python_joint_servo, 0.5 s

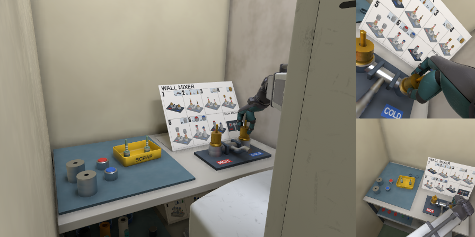R joints 34 84 116 25 -56 -44, 649 -314 100, 0 1 -100, 100 2 0, 34, tips 14 23 122, 24 71 123, 6 73 123, -8 31 77, -18 32 69. Torso joints 699. Base. Camera -147 353 433, 88 -39 -28, -40 -92 2
arm.servo_j([0.598, 1.472, 0.116, 0.442, -0.977, -0.776])
arm.gripper.move(0.034)
arm.move_thumb(0.014, 0.023, 0.122)
arm.move_index(0.024, 0.071, 0.123)
arm.move_middle(0.006, 0.073, 0.123)
arm.move_ring(-0.008, 0.031, 0.077)
arm.move_little(-0.018, 0.032, 0.069)
torso.move(0.699)
base.move(0.000, 0.000, 0.000)

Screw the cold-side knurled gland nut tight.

arm.servo_j([0.413, 1.469, 0.099, -0.406, -0.946, 0.715])
arm.gripper.move(0.018)
arm.move_thumb(0.017, 0.040, 0.118)
arm.move_index(0.022, 0.060, 0.121)
arm.move_middle(0.006, 0.064, 0.120)
arm.move_ring(-0.008, 0.029, 0.070)
arm.move_little(-0.016, 0.030, 0.061)
